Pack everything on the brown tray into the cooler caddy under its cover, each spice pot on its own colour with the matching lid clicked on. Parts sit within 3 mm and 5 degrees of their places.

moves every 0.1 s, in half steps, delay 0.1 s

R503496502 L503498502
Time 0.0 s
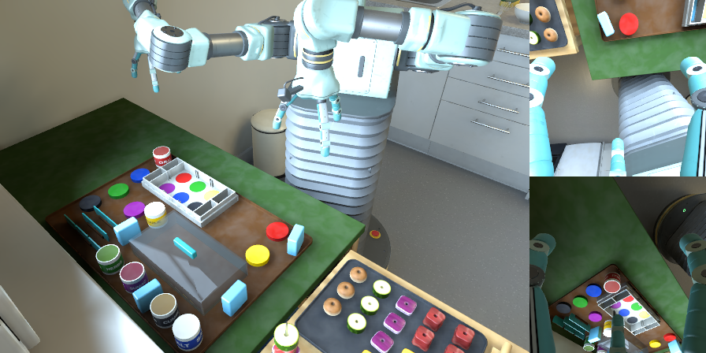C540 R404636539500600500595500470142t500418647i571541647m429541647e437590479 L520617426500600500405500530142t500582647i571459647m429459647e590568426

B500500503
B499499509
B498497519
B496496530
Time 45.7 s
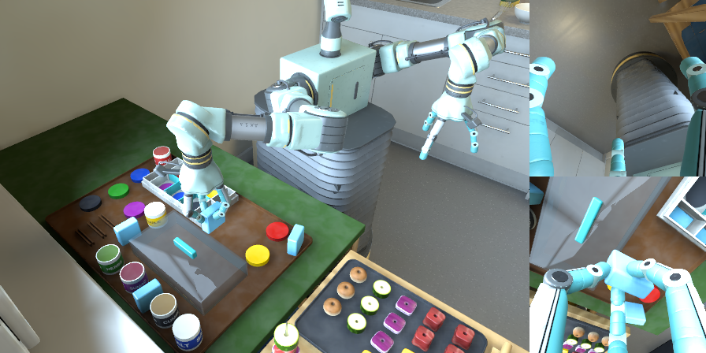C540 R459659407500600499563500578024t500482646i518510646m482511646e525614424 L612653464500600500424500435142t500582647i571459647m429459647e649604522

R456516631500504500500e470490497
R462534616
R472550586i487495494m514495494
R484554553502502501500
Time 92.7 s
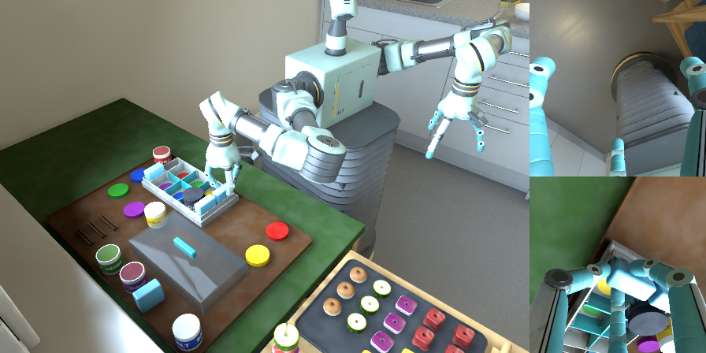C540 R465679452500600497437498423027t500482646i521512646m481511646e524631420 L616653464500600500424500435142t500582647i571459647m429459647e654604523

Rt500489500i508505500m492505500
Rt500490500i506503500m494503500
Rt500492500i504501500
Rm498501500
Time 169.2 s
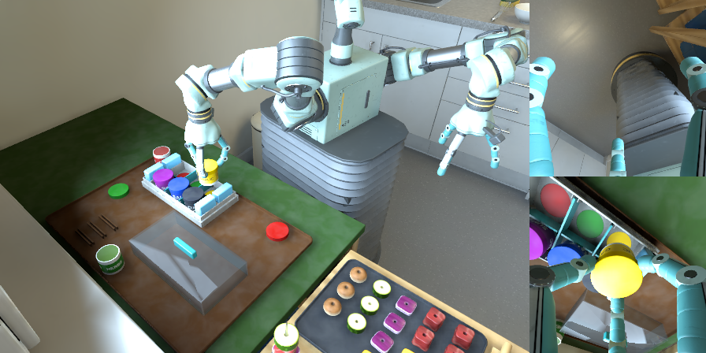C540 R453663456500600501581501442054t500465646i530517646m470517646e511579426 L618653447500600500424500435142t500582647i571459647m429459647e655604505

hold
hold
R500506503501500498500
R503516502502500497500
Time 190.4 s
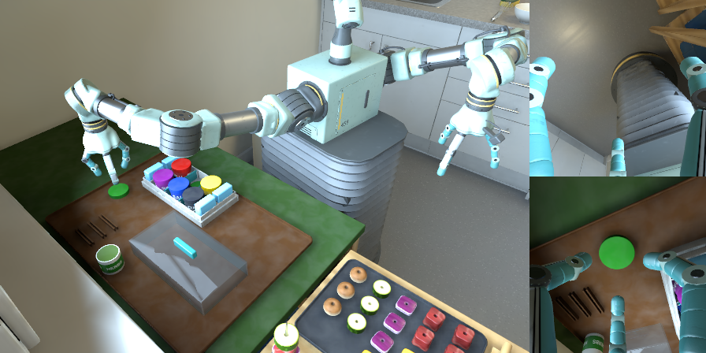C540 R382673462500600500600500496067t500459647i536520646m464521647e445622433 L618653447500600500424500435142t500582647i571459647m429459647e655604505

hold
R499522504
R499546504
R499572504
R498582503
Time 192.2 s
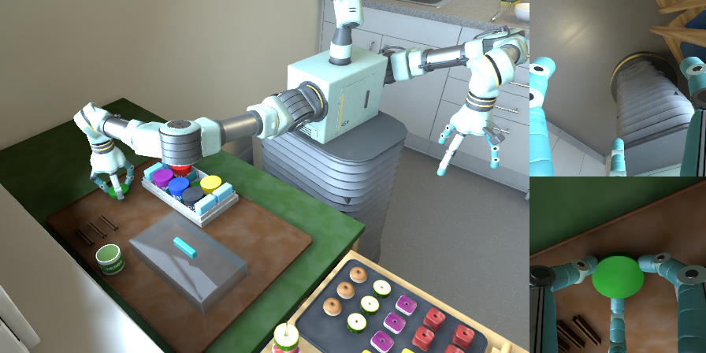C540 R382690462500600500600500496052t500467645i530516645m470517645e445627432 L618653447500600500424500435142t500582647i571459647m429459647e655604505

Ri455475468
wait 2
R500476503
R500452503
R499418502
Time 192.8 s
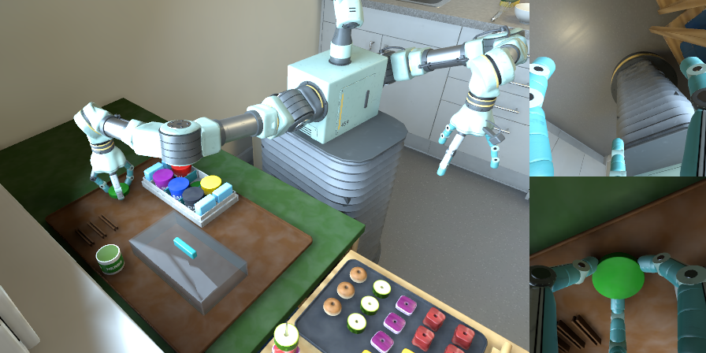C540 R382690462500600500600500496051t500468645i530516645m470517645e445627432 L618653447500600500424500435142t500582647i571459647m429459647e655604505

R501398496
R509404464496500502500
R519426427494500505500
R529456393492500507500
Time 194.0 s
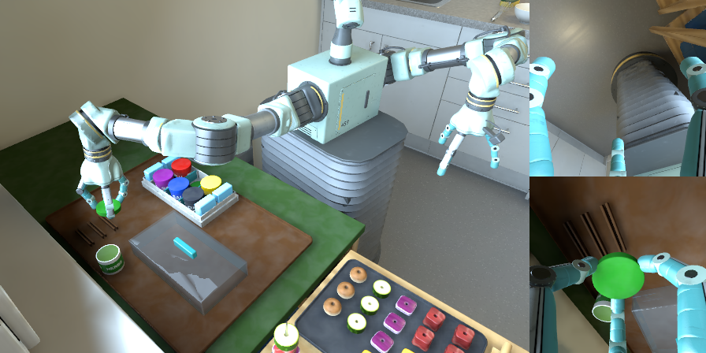C540 R393671422489599490599511495051t500468645i530516645m470517645e468616416 L618653447500600500424500436142t500582647i571459647m429459647e655604505

R536500373490500510500
R531502391491500508500
R524506416
R515504449
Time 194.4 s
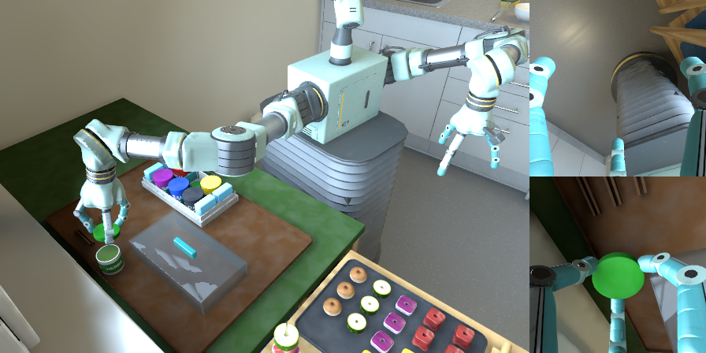C540 R398672402483598486599516494051t500468645i530516645m470517645e478619411 L618653447500600500424500435142t500582647i571459647m429459647e655604505

hold
R503498492
hold
hold
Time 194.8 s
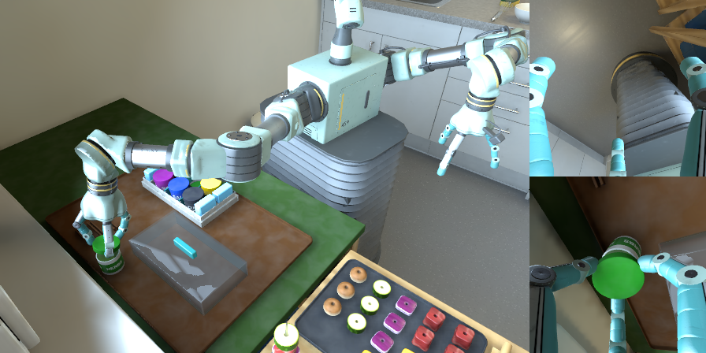C540 R400673395482597484598517494051t500468645i530516645m470517645e480621409 L618653447500600500424500435142t500582647i571459647m429459647e655604506

hold
R500506500i455476468
R499514502502500501500
R499522502
R500522503502500501500
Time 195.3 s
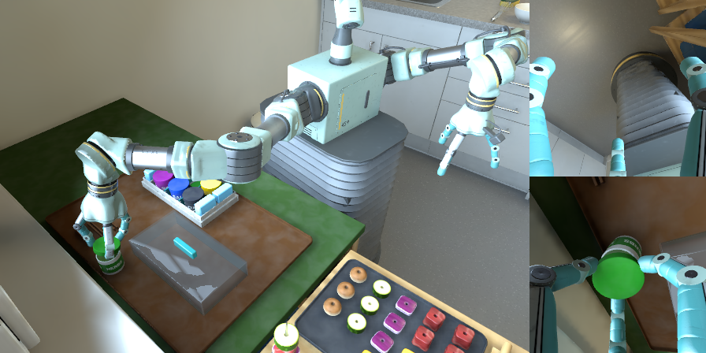C540 R400674395482597485598517494051t500468645i529517645m470517645e480621409 L618653447500600500424500435142t500582647i571459647m429459647e655604506

R499514502
R497508500
R496502499501500498500
R494502498502500497500
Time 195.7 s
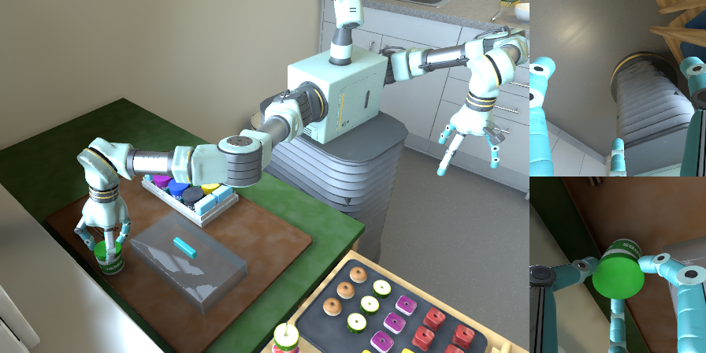C540 R400677395481597485598518494051t500468645i529517645m470517645e480623409 L618653447500600500424500435142t500582647i571459647m429459647e655604506

R495504496507500490500
R494504498512500487500
R494506498516500482500
R494506498517500480500
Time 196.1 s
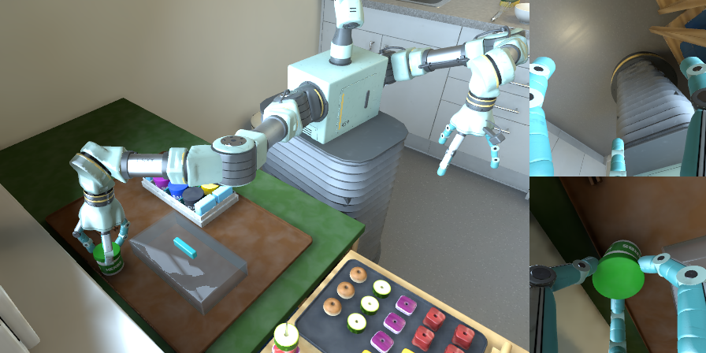C540 R399678394486598489599513495051t500468645i529517645m470517645e477624410 L618653447500600500424500435142t500582647i571459647m429459647e655604506

R494506498518500479500
R496506499517500480500
R497512500513500485500
R499520502
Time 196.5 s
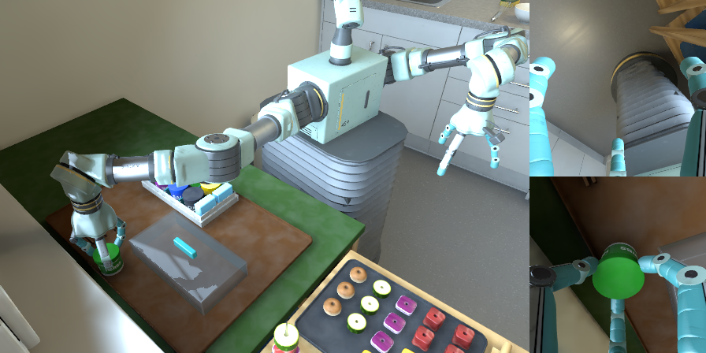C540 R398679393497600499600503496051t500468645i529517645m470517645e468625414 L618653447500600500424500435142t500582647i571459647m429459647e655604506

R500526503
R500532503
R499532502
R499528502
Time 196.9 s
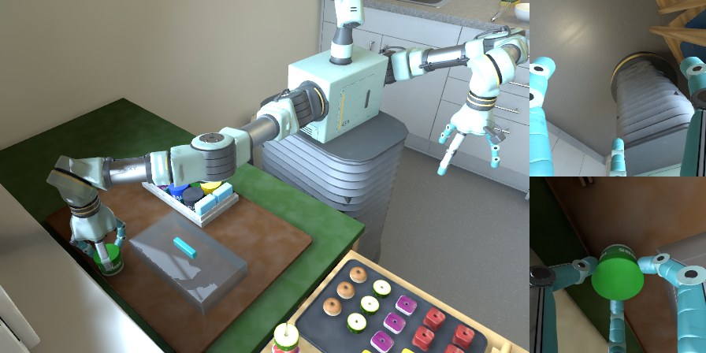C540 R399681394499600501600501496051t500468645i528516644m469517645e465626415 L618653447500600500424500435142t500582647i571459647m429459647e655604505

R497514500i457475470m546475468
R497498500
R497480500
R499466502
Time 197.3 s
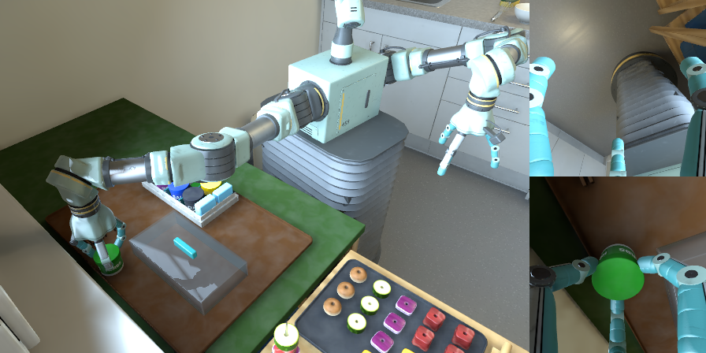C540 R399680393499600501600501496051t500468645i529516644m470517645e465626416 L618653447500600500424500436142t500582647i571459647m429459647e655604505

R500464503
hold
hold
hold
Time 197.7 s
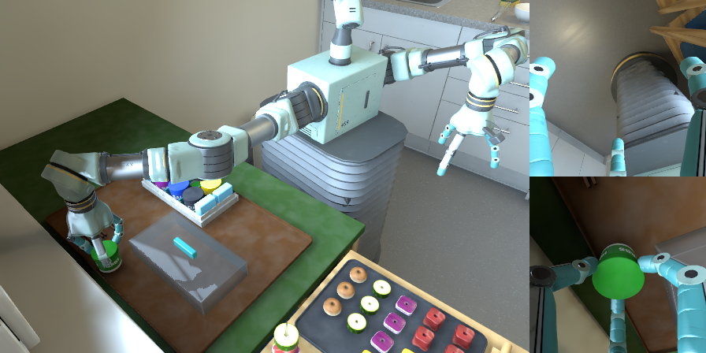C540 R398676393499600501600501496051t500468645i529516645m470518645e464624416 L618653447500600500424500435142t500582647i571459647m429459647e655604506

hold
hold
R500452503t500535482i457477471m543474471
R503412510t500529487i463480479m537477479
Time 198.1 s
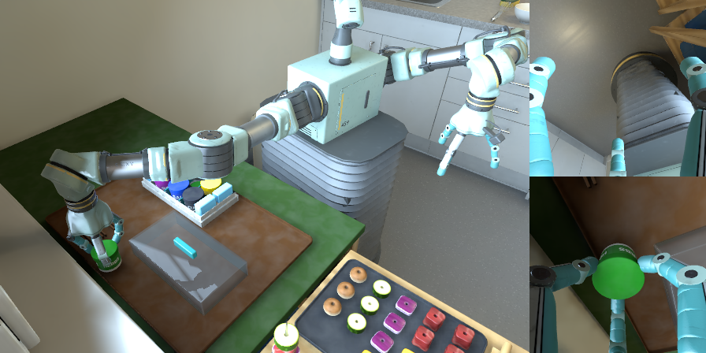C540 R398676393499600502600501496051t500468645i529516645m470518645e464624416 L618653447500600500424500435142t500582647i571459647m429459647e655604506

R518402536t500523491i469483485m531481485
R536422566500502500500t500517495i477487491m525486490
R553452596500506500500t500515496i480488493m522488492
R567474614500506500500t500513496i482489494m520489493
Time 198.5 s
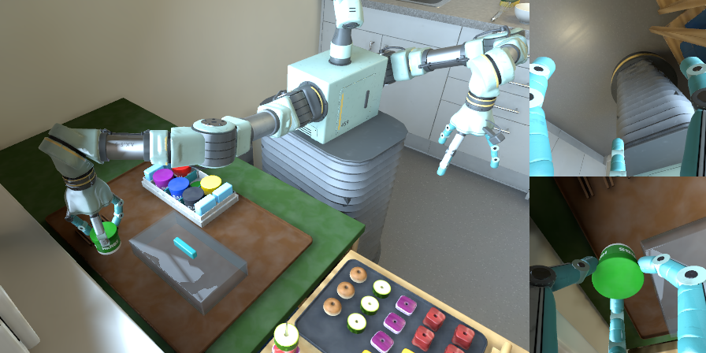C540 R401664399499600501600501495052t500467645i529517645m469517646e466617417 L618653447500600500424500435142t500582647i571459647m429459647e656604506

R575490627500506500500t500512496i484491494m518491494
R579496633501508498500t500512497i484491495m516491495
R579500635501508498500t500511497i485492495m515492495
R579498635501508498500
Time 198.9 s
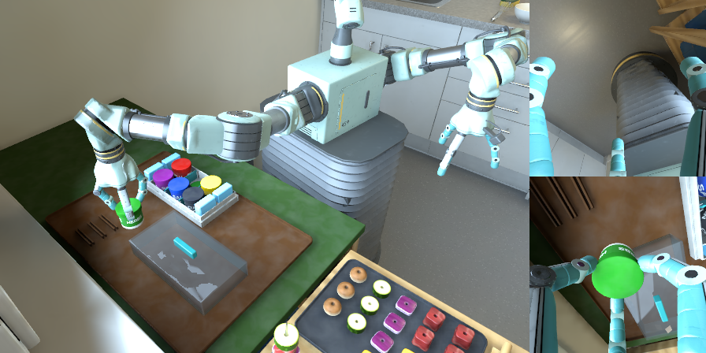C540 R412662417499600500600501491053t500466646i530517646m469517646e480610413 L618653447500600500424500435142t500582647i571459647m429459647e655604506

R579498635503508500500t500511497i486492496m514492496
R579498635503508500500t500510497m514493496
R578498637503510500500
R578498637501508498500i487493495m513493496e518474506
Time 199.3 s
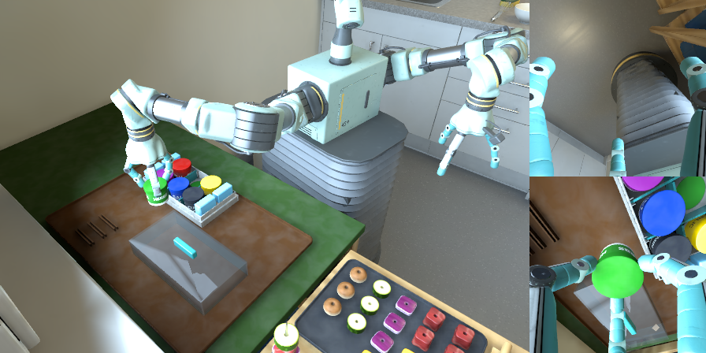C540 R423662437499600501599501487053t500466646i530517646m469517646e488605412 L618653447500600500424500435142t500582647i571459647m429459647e655604505

R578498634501508498500
R576500630501508498500
R566504613501508498500i487493496
R554510592
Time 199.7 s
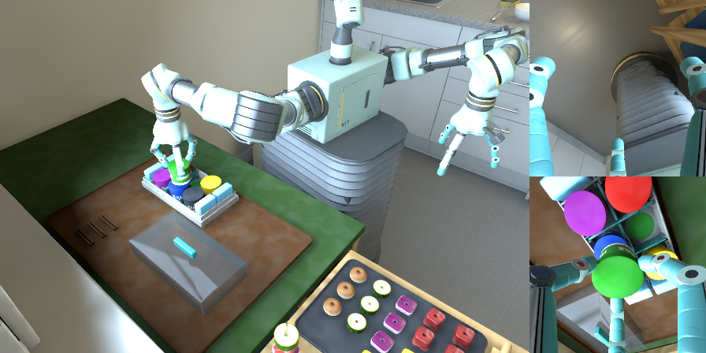C540 R435662457499600501598501483053t500466646i530517646m469517646e490600414 L618653447500600500424500435142t500582647i571459647m429459647e655604505

R535510563501504498500
R520506537
hold
hold
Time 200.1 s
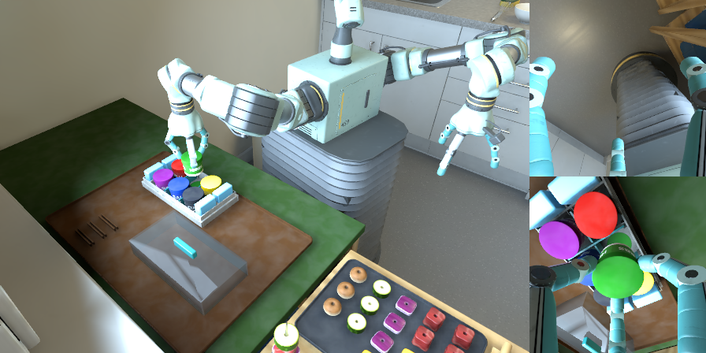C540 R440663467500600501598500480054t500466646i530517646m469517646e488598416 L618653447500600500424500435142t500582647i571459647m429459647e655604505

hold
hold
R500506503503500500500
R502516501
R502534501
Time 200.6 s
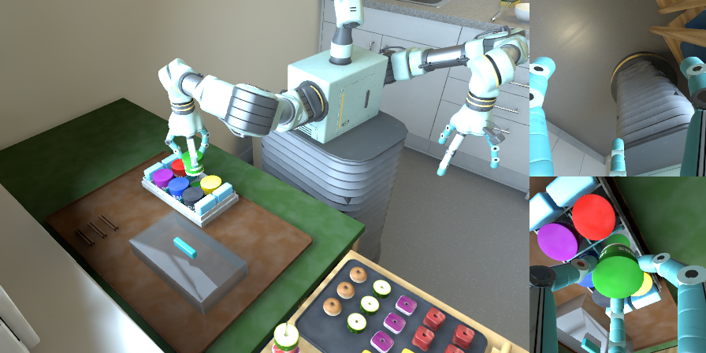C540 R441664467500600502598500480054t500466646i530517646m469517646e487598416 L618653447500600500424500435142t500582647i571459647m429459647e655604505

R500548500
R500558503
R500560503
R500552503
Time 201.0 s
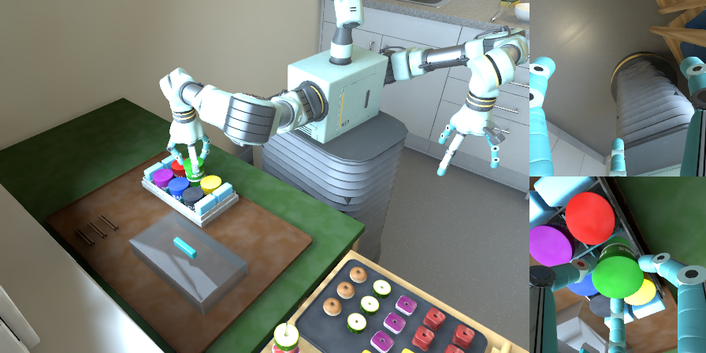C540 R441670467500600503598500480054t500466646i530517646m469517646e486602414 L618653447500600500424500435142t500582647i571459647m429459647e655604505

R500540503
R500524503
hold
hold
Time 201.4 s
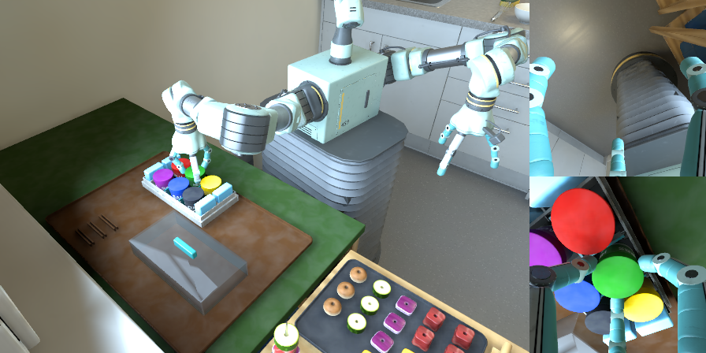C540 R441678467500600503598500480054t500466646i530517646m469517646e484606413 L618653447500600500424500435142t500582647i571459647m429459647e655604505

hold
hold
R500500503
R500502503
hold
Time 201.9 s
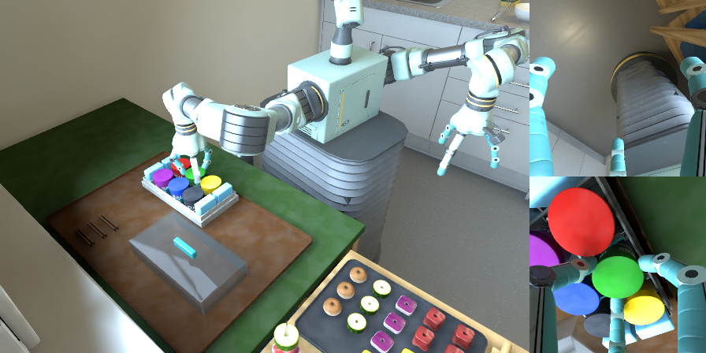C540 R441679467500600503598500480054t500466646i530517646m469517646e483607413 L618653447500600500424500435142t500582647i571459647m429459647e655604505

Rt500507498i490494497m510494497
Rt500502499i497498499m503498499
R502498501t500499500i501500500m499500500
R500498500t500498500i502501500m498501500
R500496500t500499500i500501500m500501500
R500492500t500499500i501501500m499501500
R500490500t500498500i502502500m498501500
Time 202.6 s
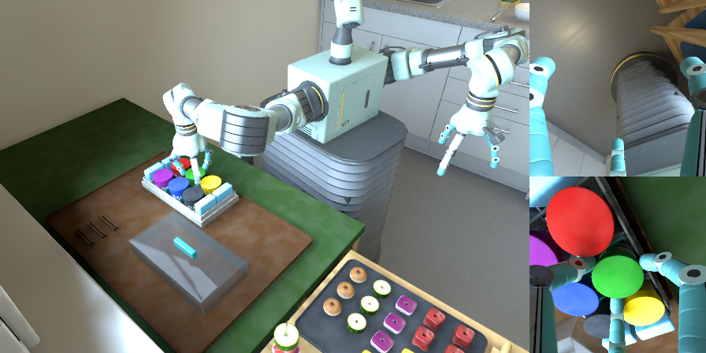C540 R441679467500600503598500480058t500463646i532518646m467518646e483607413 L618653447500600500424500435142t500582647i571459647m429459647e655604505

R499490502m498501500
hold
Rt500499500m499501500
R500496503t500498500
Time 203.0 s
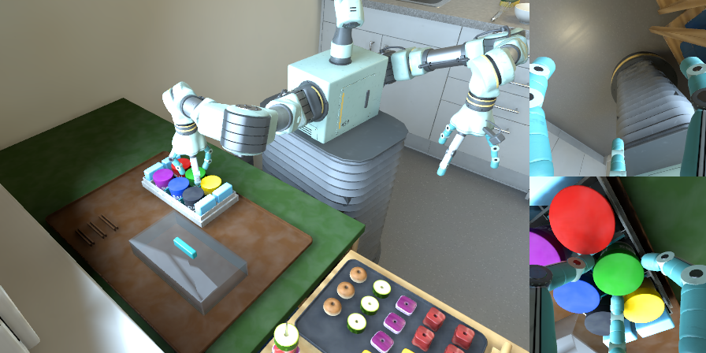C540 R441678467500600503598500480062t500462646i534519646m466519646e484607413 L618653447500600500424500435142t500582647i571459647m429459647e655604505

Ri501501501
Rm499501501
R500494503t500499501
R500480503
R500464497500504500500
R500450473500520500500
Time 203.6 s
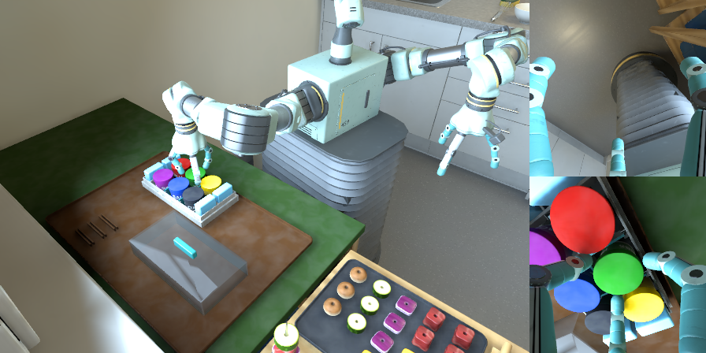C540 R441677467500600503598500480066t500459647i535520647m465520647e484606413 L618653447500600500424500435142t500582647i571459647m429459647e655604505

R503446442500542500500
R505456412500564500500
R506472390500580500500t500503500i497499500m503499500
R507486379498592499500t500504499i495497499m505497499
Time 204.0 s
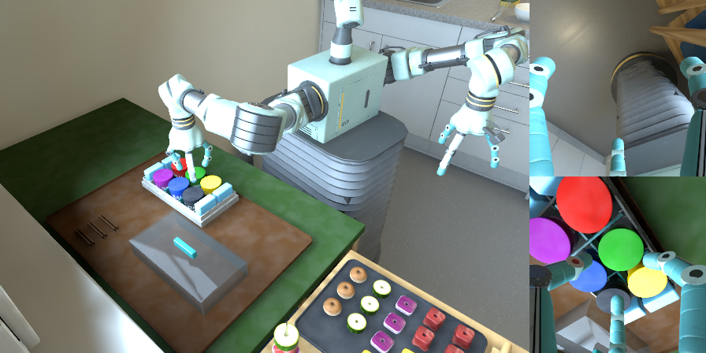C540 R441670460500600503593500464066t500459647i535520647m465520647e491606411 L618653447500600500424500435142t500582647i571459647m429459647e655604505

R507494376497602500500t500504500i497498500m503498500
R508498374497610500500t500503499i497498499m503498499
R508498374497616500500t500506499i493496499m507496499
R508498374497618500500t500505500i496498500m504498500e538596476
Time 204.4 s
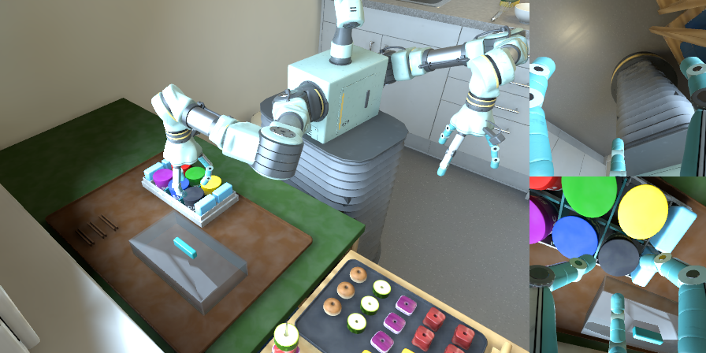C540 R442668441501600502564501423057t500463647i532518646m468518647e501618405 L618653447500600500424500436142t500582647i571459647m429459647e655604505

R507498373499618502500i497498501m504498501
R507498373499616502500t500503501i497498501m503498501e527574487
R507498373499614502500t500501500i498499500m502499500e528546493
R507500373499608502500t500506499i492496498m507496498e528528496
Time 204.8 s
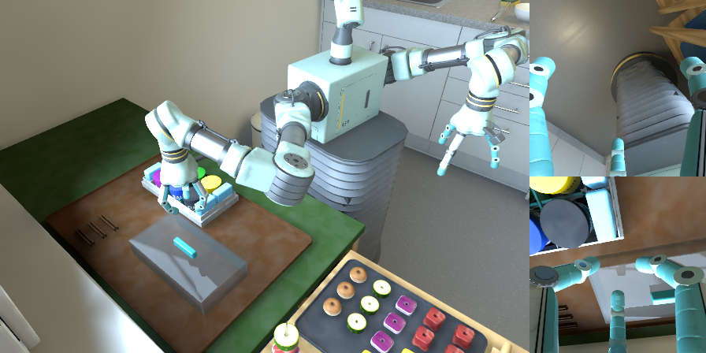C540 R443668421501600501508501400047t500468646i527516647m473516647e506631402 L618653447500600500424500435142t500582647i571459647m429459647e655604505

R509500377498600503500t500501500i499499500m502499500e520522497
R508506392499590502500t500504499i495497498m506497498e514518498
R507510413497578500500t500501501i501500501m499500501e511520498
R505510446497554500500t500503499i496498499m504498499e508516499
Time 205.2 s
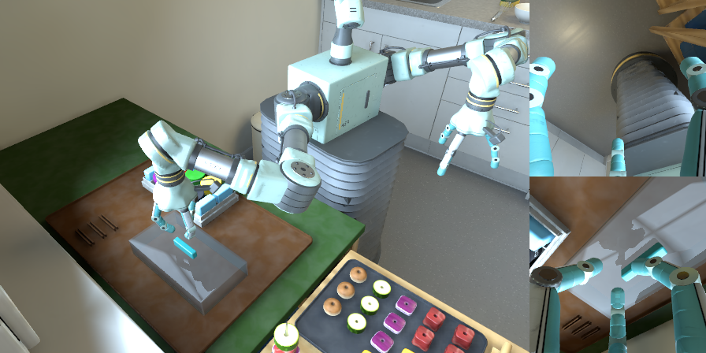C540 R444669402500600501455501411038t500472646i523513646m477513646e509635401 L618653447500600500424500435142t500582647i571459647m429459647e655604505

R503504472497532500500t500500501i501501501m498501501
R502500491
Ri502501501
hold
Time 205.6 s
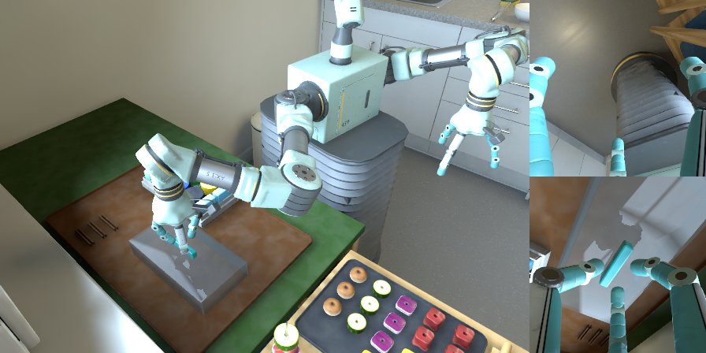C540 R445671394500600500435501424036t500473647i522513646m478513646e509636401 L618653447500600500424500435142t500582647i571459647m429459647e655604505

hold
R498502503
R496508505e503506500
R496518505e503506500
R496526505
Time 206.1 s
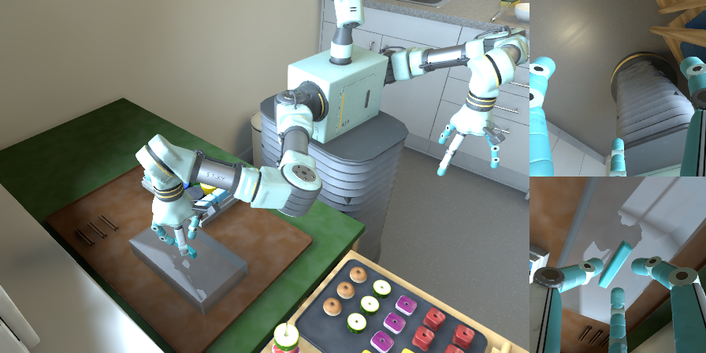C540 R445671394500600500435500424038t500473647i523513647m477513646e509637401 L618653447500600500424500435142t500582647i571459647m429459647e655604505

R500530503
R500526503
R500518503
hold
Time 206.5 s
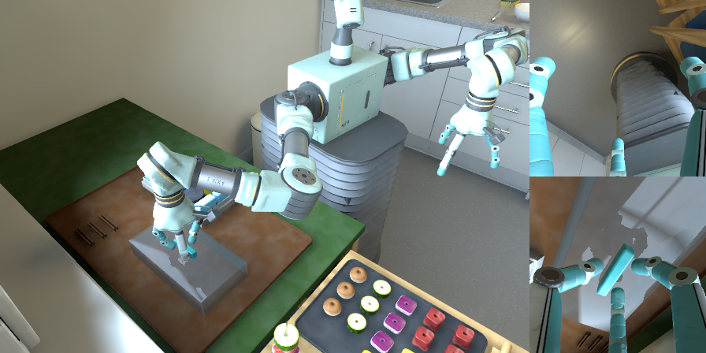C540 R445676394500600500435500424038t500473647i523513647m477513646e510639401 L618653447500600500424500435142t500582647i571459647m429459647e655604505

hold
hold
Rt500509500i493496500m507496500
Rt500513500i490494500m510494500
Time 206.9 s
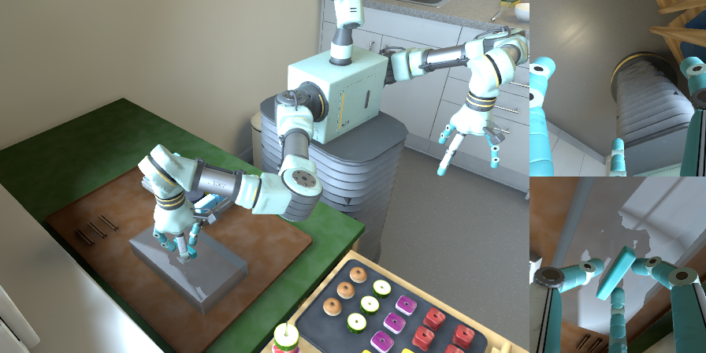C540 R445677394500600500435500424037t500473647i523513647m477513646e510640401 L618653447500600500424500435142t500582647i571459647m429459647e655604505

Rt500513500i490494500m510494500
Rt500508497i490494496m509494496
Rt500521487i475485482m525485482
Rt500532476i464478465m536478465
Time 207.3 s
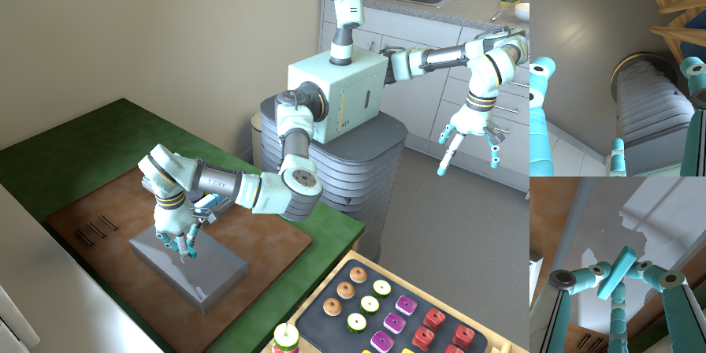C540 R445677395501600500435500424017t500483647i513509646m486509646e510640401 L618653447500600500424500435142t500582647i571459647m429459647e655604505

Rt500532476i467479467m533479467
Rt500534475i472477469m528478470
Rt500533475m528477470
Ri472476468m527476469
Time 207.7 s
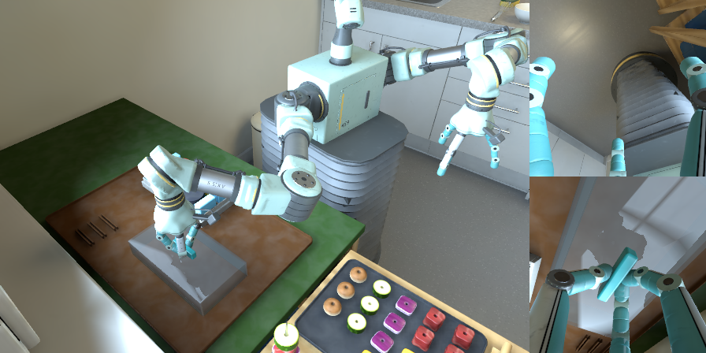C540 R445677394501600500435501424008t500485645i505509642m495509642e510640401 L618653447500600500424500435142t500582647i571459647m429459647e655604505

Rt500533474
hold
hold
Rt500534474i473475469m527475470
hold
R500494503
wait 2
R500478503
R500460503m525475470
R500436503
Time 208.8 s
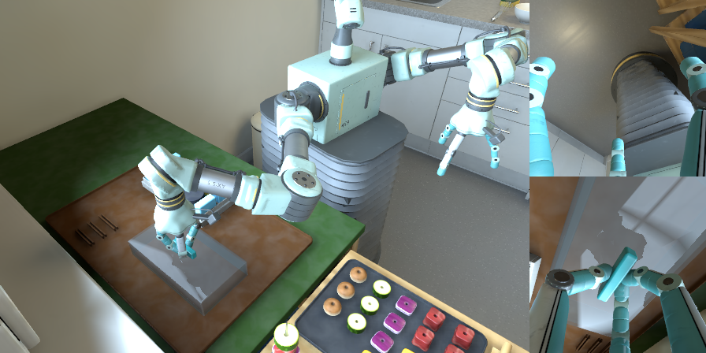C540 R445677394500600500435500424007t500485645i505508642m495509642e510640401 L618653447500600500424500435142t500582647i571459647m429459647e655604506

R500416503i474475470m525474471
R499400504
R498392509
R495408541
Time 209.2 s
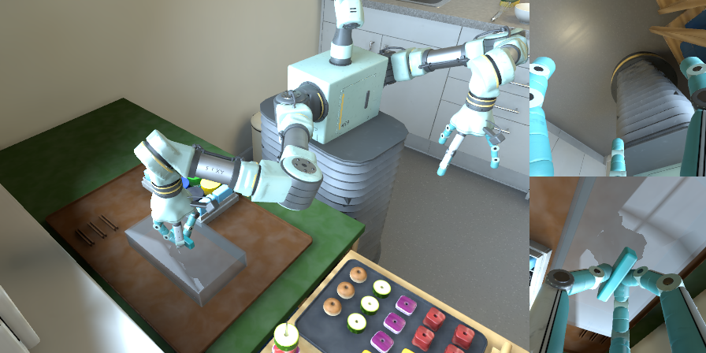C540 R445667394500600500435500424007t500485645i505508642m495508642e510631402 L618653447500600500424500435142t500582647i571459647m429459647e655604506

R489430579
R484458613i475474471m524474472
R481476630
R481488637
